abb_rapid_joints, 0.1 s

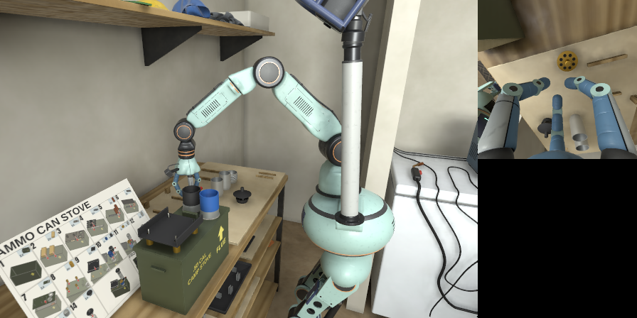R joints -24 34 91 -3 49 71, 496 220 149, 0 0 -100, 70 -71 0, 28, tips 0 -22 146, 19 11 146, -19 11 146. Torso joints 303. Base. Camera -66 1107 659, 35 -87 -34, -93 -37 0
MoveAbsJ [-23.6,34.2,90.8,-3.0,49.4,70.8], vmax, fine, tool0;
g_MoveTo 27.6;
Set_thumb [0.0,-22.0,146.4];
Set_index [18.8,11.1,146.0];
Set_middle [-18.5,10.8,146.1];
Set_torso [302.9];
Set_base [0.0,0.0,0.0];

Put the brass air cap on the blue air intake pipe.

MoveAbsJ [-23.1,40.4,87.5,-3.2,46.3,70.1], vmax, fine, tool0;
g_MoveTo 29.1;
Set_thumb [0.0,-22.5,146.6];
Set_index [19.6,11.7,146.3];
Set_middle [-19.3,11.3,146.4];
Set_base [-0.2,0.0,0.0];
